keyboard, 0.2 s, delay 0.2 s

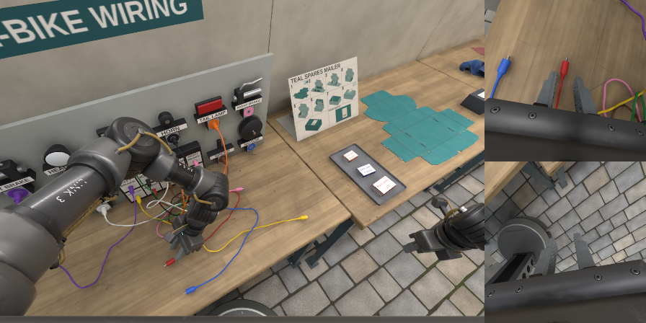R 489 641 195, -1 100 10, 99 0 10, 28. L -213 737 213, -49 81 -33, -55 0 83, 28. Base. Head 0 52. Camera 1594, 0 78 62, 100 0 0

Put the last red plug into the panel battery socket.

L> a9 f15 s6
